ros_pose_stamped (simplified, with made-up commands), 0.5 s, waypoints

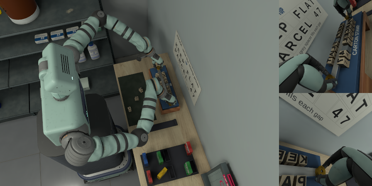R 540 -5 87, 6 -4 -100, 79 -61 7, 10, tips 13 23 105, 13 54 105, 5 37 53. L 544 258 88, 6 -4 -100, -78 62 -7, 7, tips 21 -25 104, 13 -53 105, 6 -38 53. Base. Camera 276 -512 1321, 7 45 -89, 97 -24 -4
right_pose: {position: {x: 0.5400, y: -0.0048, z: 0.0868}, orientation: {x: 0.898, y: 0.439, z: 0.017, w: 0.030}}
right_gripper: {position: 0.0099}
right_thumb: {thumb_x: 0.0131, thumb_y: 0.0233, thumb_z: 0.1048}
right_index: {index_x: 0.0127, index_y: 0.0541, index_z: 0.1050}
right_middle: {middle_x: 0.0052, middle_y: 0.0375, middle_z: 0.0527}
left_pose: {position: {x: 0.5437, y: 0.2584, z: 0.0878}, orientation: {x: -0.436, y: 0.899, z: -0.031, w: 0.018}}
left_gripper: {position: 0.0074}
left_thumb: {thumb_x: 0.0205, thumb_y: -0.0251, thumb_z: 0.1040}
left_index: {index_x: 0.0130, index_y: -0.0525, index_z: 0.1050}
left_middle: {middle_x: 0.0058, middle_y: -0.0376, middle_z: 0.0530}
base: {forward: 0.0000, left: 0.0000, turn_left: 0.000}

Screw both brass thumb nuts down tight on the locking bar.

right_pose: {position: {x: 0.5408, y: -0.0050, z: 0.0877}, orientation: {x: 0.890, y: 0.454, z: 0.017, w: 0.031}}
right_gripper: {position: 0.0141}
right_thumb: {thumb_x: 0.0128, thumb_y: 0.0194, thumb_z: 0.1052}
right_index: {index_x: 0.0128, index_y: 0.0580, index_z: 0.1050}
right_middle: {middle_x: 0.0052, middle_y: 0.0371, middle_z: 0.0533}
left_pose: {position: {x: 0.5439, y: 0.2586, z: 0.0878}, orientation: {x: -0.451, y: 0.892, z: -0.031, w: 0.018}}
left_gripper: {position: 0.0114}
left_thumb: {thumb_x: 0.0207, thumb_y: -0.0214, thumb_z: 0.1040}
left_index: {index_x: 0.0127, index_y: -0.0553, index_z: 0.1052}
left_middle: {middle_x: 0.0057, middle_y: -0.0367, middle_z: 0.0541}
base: {forward: 0.0001, left: 0.0007, turn_left: 0.000}
